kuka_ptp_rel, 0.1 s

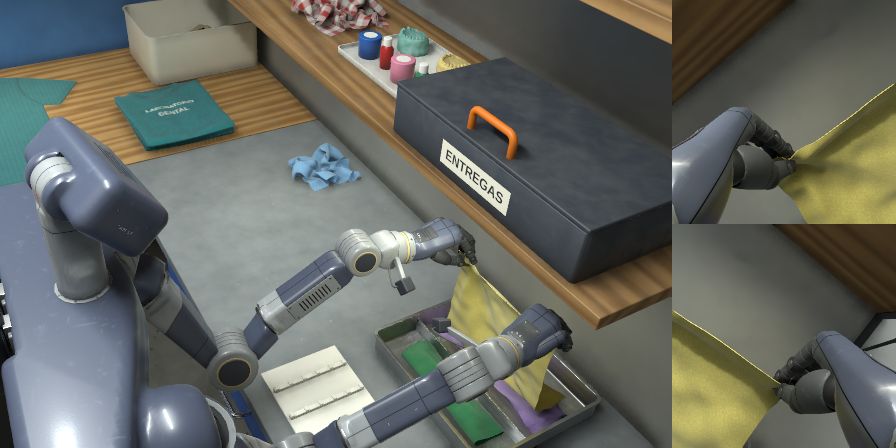R joints -20 45 28 78 11 -41 -29, 737 -132 234, 70 13 -70, 69 12 71, 0, tips 13 46 123, 23 50 126, 2 48 126, -13 47 122, -28 49 110. L joints -23 42 19 80 -8 -38 -6, 727 90 234, 70 -7 -71, -70 7 -71, 0, tips 16 -44 124, 22 -53 126, 6 -50 126, -13 -47 122, -28 -49 109. Torso joints 549. Base. Camera -1 -713 1126, 38 69 -62, 89 -45 4

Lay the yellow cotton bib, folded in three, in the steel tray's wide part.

R: PTP_REL {A1 -0.29, A2 -1.26, A3 0.05, A4 0.89, A5 0.39, A6 0.32, A7 0.06}
L: PTP_REL {A1 -0.45, A2 -1.12, A3 0.10, A4 0.85, A5 -0.22, A6 0.26, A7 0.44}
L: GRIP(0.3)
